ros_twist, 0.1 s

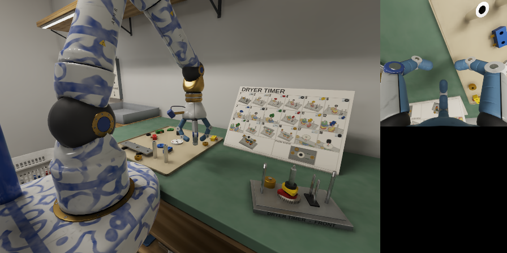R 404 -38 82, -5 -7 -100, 81 58 -8, 46, tips 0 -31 132, 27 16 133, -27 15 132. Base. Camera -95 -360 320, 79 54 -29, 57 -82 0

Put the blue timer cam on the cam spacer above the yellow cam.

twist: {linear: {x: 0.029, y: 0.252, z: -0.045}, angular: {x: 0.05, y: -0.07, z: -0.49}}
gripper: {position: 0.046}
thumb: {thumb_x: 0.000, thumb_y: 0.000, thumb_z: 0.000}
index: {index_x: 0.000, index_y: 0.000, index_z: 0.000}
middle: {middle_x: 0.000, middle_y: 0.000, middle_z: 0.000}
cmd_vel: {linear: {x: 0.000, y: 0.000}, angular: {z: 0.00}}
